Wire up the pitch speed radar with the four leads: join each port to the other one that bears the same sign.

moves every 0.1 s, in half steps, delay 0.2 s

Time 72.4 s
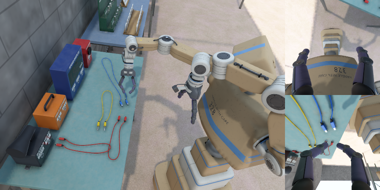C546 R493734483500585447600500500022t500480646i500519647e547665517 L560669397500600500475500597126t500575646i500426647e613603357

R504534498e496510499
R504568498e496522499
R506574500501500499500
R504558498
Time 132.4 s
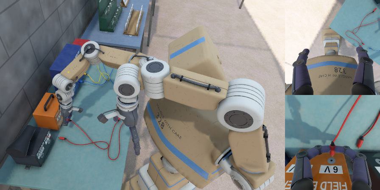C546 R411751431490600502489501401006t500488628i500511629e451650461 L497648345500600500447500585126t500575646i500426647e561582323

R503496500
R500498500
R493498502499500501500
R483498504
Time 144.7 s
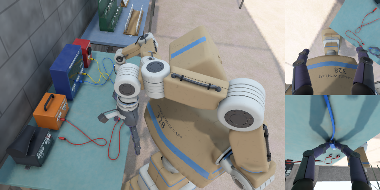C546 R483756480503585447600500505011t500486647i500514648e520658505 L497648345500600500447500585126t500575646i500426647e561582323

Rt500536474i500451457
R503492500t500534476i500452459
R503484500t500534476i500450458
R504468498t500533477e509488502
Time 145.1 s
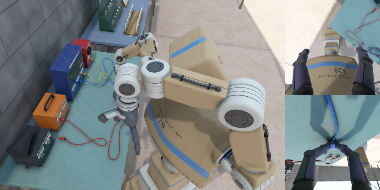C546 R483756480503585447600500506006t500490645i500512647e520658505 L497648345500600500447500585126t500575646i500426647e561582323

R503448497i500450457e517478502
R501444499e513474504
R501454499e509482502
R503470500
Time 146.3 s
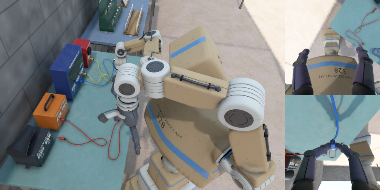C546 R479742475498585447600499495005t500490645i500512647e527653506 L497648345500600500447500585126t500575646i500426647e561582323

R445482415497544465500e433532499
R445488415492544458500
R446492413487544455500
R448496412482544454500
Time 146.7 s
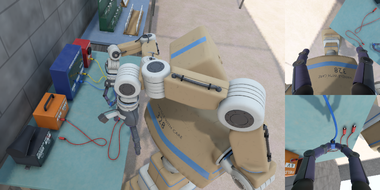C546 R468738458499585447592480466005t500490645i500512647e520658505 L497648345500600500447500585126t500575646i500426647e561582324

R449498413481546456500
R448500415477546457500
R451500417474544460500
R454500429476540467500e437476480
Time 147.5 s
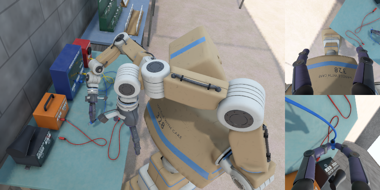C546 R446738424505562422535426443005t500490645i500512647e486657498 L497648345500600500447500585126t500575646i500426647e561582324

R458500421462542476500e430536437
R458500416456546477500e449574437
R458502413454548480500t500533478i500450456e470594443
R456502414452548484500e489608444
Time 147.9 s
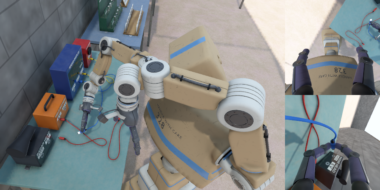C546 R436739408491543410505410457005t500490645i500512647e469655486 L497648345500600500447500585126t500575646i500426647e561582323

R454504417457548488500
R451506417464548492500
R445510421473546497500
R440518429482542499500
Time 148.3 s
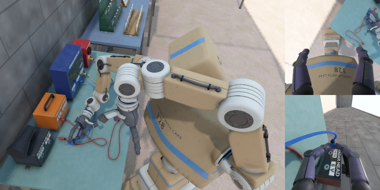C546 R426739389465516408485402489005t500490645i500512647e465675474 L497648345500600500447500585126t500575646i500426647e561582324

R438526446492536500500
R442532466497528500500
R455530487501518501500
R469524499
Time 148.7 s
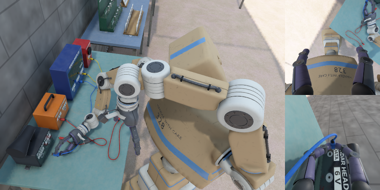C546 R413743375443506418483402505005t500490645i500512647e466692459 L497648345500600500447500585126t500575646i500426647e561582324

R482512505
hold
hold
hold
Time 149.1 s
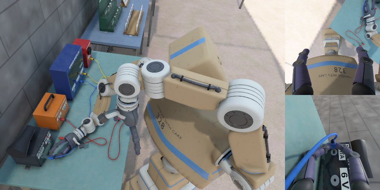C546 R407748375439506421483402505005t500490645i500512647e469697452 L497648345500600500447500585126t500575646i500426647e561582324

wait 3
R504496501
Rt500532479i500449455
hold
hold
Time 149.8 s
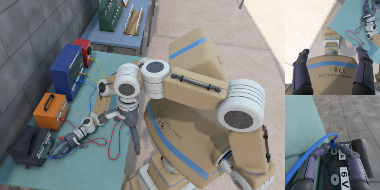C546 R407748375438507421483402505005t500490645i500512647e469697452 L497648345500600500447500585126t500575646i500426647e561582324

R500496500
R496496502
R493496502
R492494503
R493494505
R492496506
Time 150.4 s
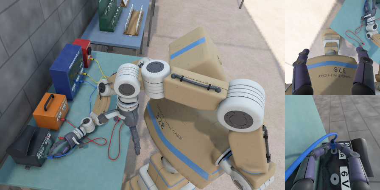C546 R405748375439507421483402505005t500490645i500512647e469697452 L497648345500600500447500585126t500575646i500426647e561582324

R492496503
R492496500
R490494499
R490496499
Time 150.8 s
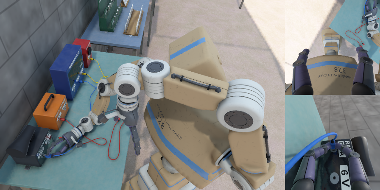C546 R403748376439507421483402505005t500490645i500512647e469698451 L497648345500600500447500585126t500575646i500426647e561582324

R492496500
R487496502
R485496502
R485496502
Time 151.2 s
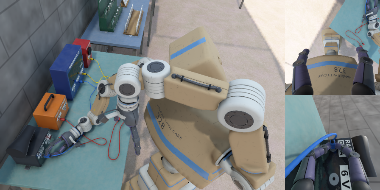C546 R401748376439506421483402505005t500490645i500512646e469698450 L497648345500600500447500585126t500575646i500426647e561582324

R482494502
R503496500
hold
R504496498500500500500
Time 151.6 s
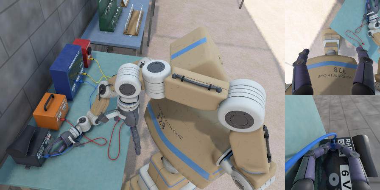C546 R400748376439506421483402505005t500490645i500512646e469699449 L497648345500600500447500585126t500575646i500426647e561583324

hold
hold
hold
R497494500
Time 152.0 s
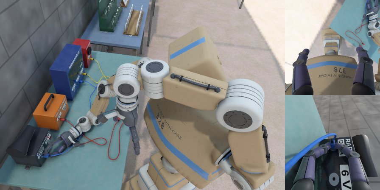C546 R400748377439506421483402505006t500489645i500512646e469698450 L497648345500600500447500585126t500575646i500426647e561583324

R490494502
R483494504
R478494504501502501500
R472494504
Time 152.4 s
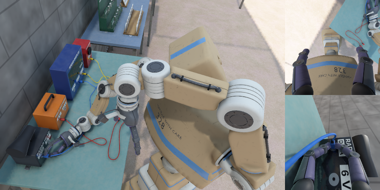C546 R400748377440506421483402505005t500489645i500512646e469699449 L497648345500600500447500585126t500575646i500426647e561583324

R473494503
R475494504t500535476i500451460
R472494504
hold
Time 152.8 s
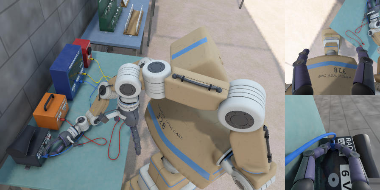C546 R399748377440507420483401504005t500489645i500511646e469699447 L498648345500600500447500585126t500575646i500426647e561583324

hold
hold
R487494502
R501494501
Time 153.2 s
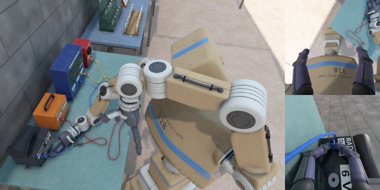C546 R399748377440507420483401504005t500489645i500511646e470700447 L498648345500600500447500585126t500575646i500426647e561583324

R507494501
R511494499
R513494501
hold
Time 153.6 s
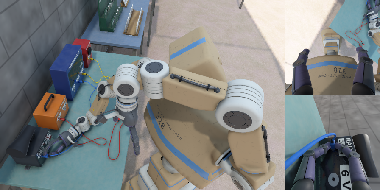C546 R399748377439507421484401504005t500489645i500511646e469699449 L496648345501600500447500585126t500575646i500426647e560583324

hold
hold
R506494500500500500500
hold
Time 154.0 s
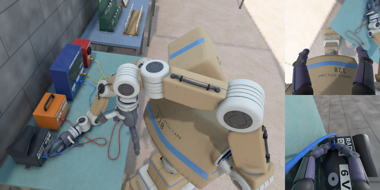C546 R399748377438507422484401504005t500489645i500511646e469698450 L497648345500600500447500585126t500575646i500426647e561582324

R506494500
hold
R503496500500500500500
hold
hold
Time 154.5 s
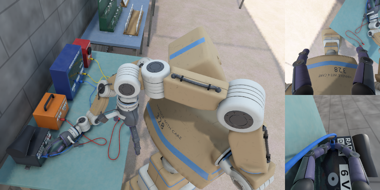C546 R399748377438507422484401504005t500489645i500511646e469698450 L497648345500600500447500585126t500575646i500426647e561582324

hold
Rt500534478i500453462
Rt500518491i500473486
Rt500499500i500499500
Rt500498500i500502500
Rt500496500i500504500
Rt500495500i500506500
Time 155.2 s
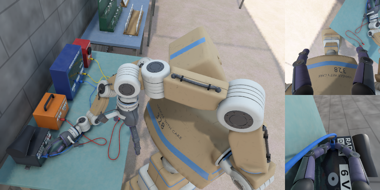C546 R399748377438507422484401504008t500488645i500512647e469698450 L497648345500600500447500585126t500575646i500426647e561582324

Rt500493500
Rt500493500
Rt500493501
R509500502507498498500t500494501
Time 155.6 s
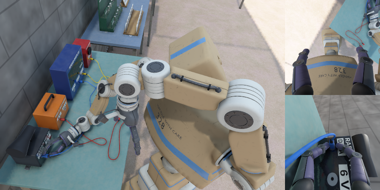C546 R399747377438507422484401504018t500483645i500518647e468698450 L497648345500600500447500585126t500575646i500426647e561582324

R516498506518498498500t500494501
R522494512527498497500
R522490517532500497500
R524480522541500497500t500501500
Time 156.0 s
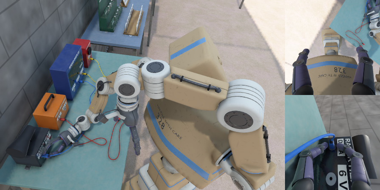C546 R400747377439512422483402498024t500479646i500519647e466694453 L497648345500600500447500585126t500575646i500426647e561583324

R529470524549498496500t500503500
R535456521548492495500t500504500
R537442512538486491500
R540434507538478488500
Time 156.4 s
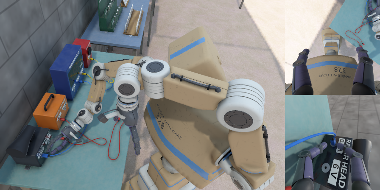C546 R404745382439535429480406471025t500477646i500519647e461678465 L497648345500600500447500585126t500575646i500426647e561582324

R546430506545470487500
R550434510552466488500
R553436516556464489500
R553438519558464490500e475434471
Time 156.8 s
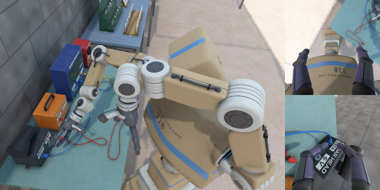C546 R413734384452559435480420443022t500480646i500519647e460661475 L497648345500600500447500585126t500575646i500426647e561582324

R553440519559466491500
R555442520559466494500
R556444519561466498500
R553450519557470500500e466432410
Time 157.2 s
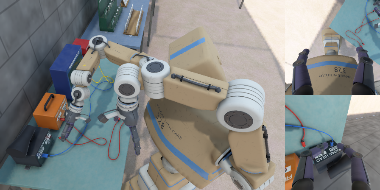C546 R424723388470583453495450414022t500480646i500519647e457648472 L497648345500600500447500585126t500575646i500426647e561583324

R549454515550474502500e477424409
R540462512541480502500e489424423
R529472510530486503500e498438439
R517482505518492501500e501460460
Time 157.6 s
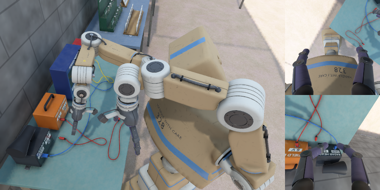C546 R436713393477596485518489402022t500480646i500519647e450630453 L497648345500600500447500585126t500575646i500426647e561582324

R510492501
hold
R504498498500500500500
hold
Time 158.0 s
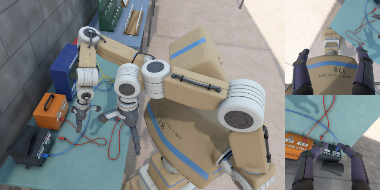C546 R438710395476597494523500403022t500480646i500519647e451625448 L497648345500600500447500585126t500575646i500426647e561582324

hold
B499499496
B497497487
B495493474
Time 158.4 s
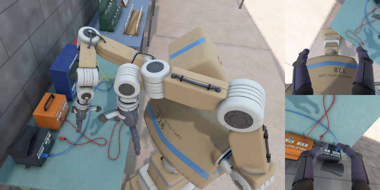C546 R439710395476597494523500403022t500480646i500519647e451625448 L497648345500600500447500585126t500575646i500426647e561582324

B492490461
B489487450
B486485439
B484483431
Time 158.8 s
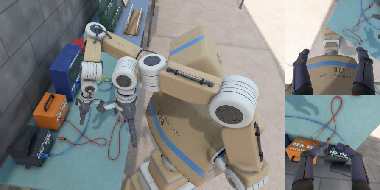C546 R441710409476597496515500401022t500480646i500519647e456625458 L495648355500600500454500589126t500575646i500426647e558582327

B483481424
B483480423
B482480420
B482481421
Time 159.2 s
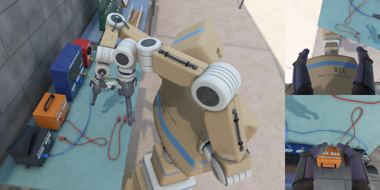C546 R454710447476597501492499400022t500480646i500519647e482625493 L494648382500600500476500597126t500575646i500426647e549582341

B483482426
B484482431
B487485442
B490488451
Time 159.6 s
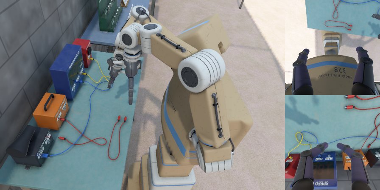C546 R472710475476597506473499404022t500480646i500519647e505625513 L499648403500600500495500600126t500575646i500426647e544582351

B492491462
B495493475
B498497488
B500498491
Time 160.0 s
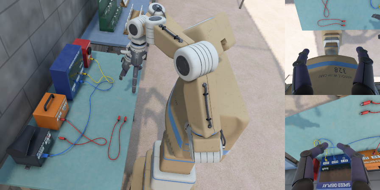C546 R486710492477597509460499408022t500480646i500519647e526625526 L504648417500600500508500600126t500575646i500426647e542582361

B503496484
B506492471
B509489458
B510485446
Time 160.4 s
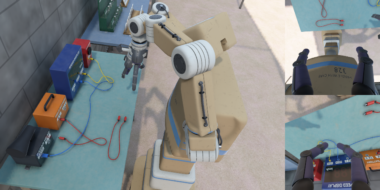C546 R490710497478597510457500410022t500480646i500519647e532625530 L504648421500600500512500599126t500575646i500426647e540582364

B512483438
B513481430
R503496497 B514479424
B514478421
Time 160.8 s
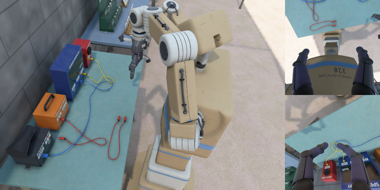C546 R502710517480597514443499418022t500480646i500519647e547625541 L504648440500600500528500596126t500575646i500426647e531582376

B515478421
B515478421
B514480426
B512482434
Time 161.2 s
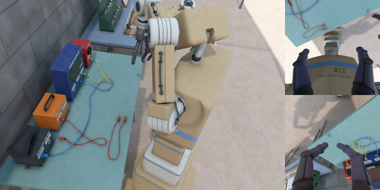C546 R525710540483597518426499433022t500480646i500519647e574625553 L509648465500600500549500587126t500575646i500426647e521582395

B511484442
B509487453
B507490463
B504494476
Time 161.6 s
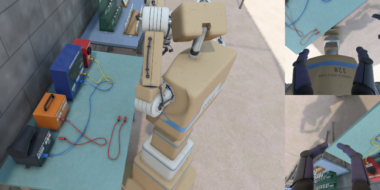C546 R546710554487597521415499448022t500480646i500519647e598625559 L517648483500600500564500577126t500575646i500426647e516582414

hold
hold
hold
hold
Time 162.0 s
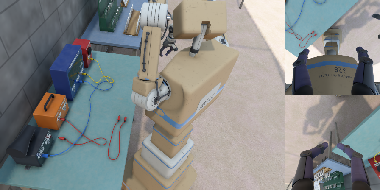C546 R554710558488597521412499453022t500480646i500519647e608625559 L520648489500600500569500573126t500575646i500426647e515582421

hold
L501498499
hold
hold
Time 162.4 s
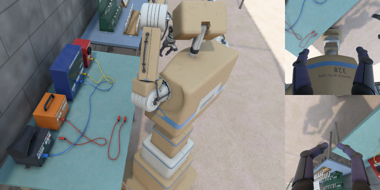C546 R554710558488597521412500453022t500480646i500519647e608625559 L520648489500600500569500573126t500575646i500426647e515582421

hold
hold
hold
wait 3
L484512482500484500500t500495500i500506500
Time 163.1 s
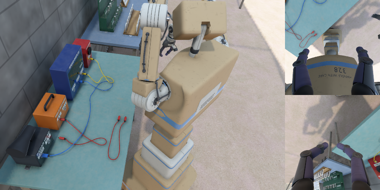C546 R554710558488597521412500453022t500480646i500519647e608625559 L520648489500600500569500573126t500575646i500426647e515582421

L466526472500466500500t500488500i500512500
L450540460500452497500t500488500i500511500
L438548452500442497500t500490500i500511500e426500487
L432554447499436499500t500493500i500511500e416506486
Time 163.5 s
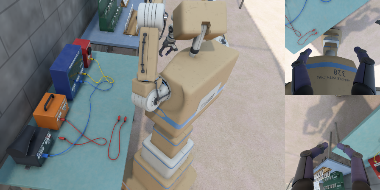C546 R554710558488597521412500453022t500480646i500519647e608625559 L516651485500600500556500583114t500566646i500435647e513581419

L432554447500436500500t500495500i500511500
L435554447500436500500t500495500i500511500
L434554445499434499500t500494499i500511497
L434554448499434499500t500493500i500511493e422526478
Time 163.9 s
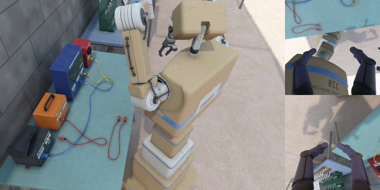C546 R553710558488597521412500453022t500480646i500519647e608625559 L502663475503600500514499599091t500556646i500448647e496582415

L434554448500434500500t500492500i500512487e420534476
L434554448500436500500t500492498i500512487e426534471
L434554448500436500500t500492494i500511491e438534468
L434554448501436499500t500492491i500510496e445532466
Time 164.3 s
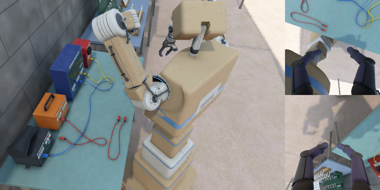C546 R553710558488597521412500453022t500480646i500519647e608625559 L488675465504600502466500594066t500547646i500465637e479587408

L432554447501434499500t500490488i500509498e437544462
L434554448501434499500t500489490i500506500e436552461
L434556448500434500500t500491494i500505500e437562459
L432556447500434500500t500494497e441566458
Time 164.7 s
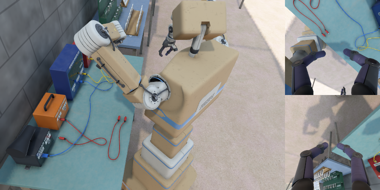C546 R554710557488597521412499453022t500480646i500519647e608625559 L473687455504600504427500569041t500534634i500476631e465595400

L435554449501436501500t500495499e447570454
L434554448501434501500t500495500
L435554449501436501500t500496500
L435554449501436501500t500494498i500507497e472562453
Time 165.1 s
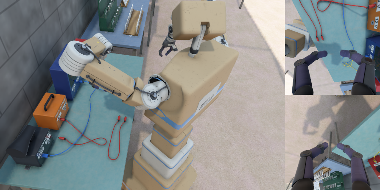C546 R553710557488597521412500453022t500480646i500519647e608626559 L457701443502600506402501521028t500525630i500480631e451612387

L435554449501434501500t500496500i500501500
L434554448501434501500t500496498i500507497
L435554449501436501500t500500501i500497501
L435556449503434503500
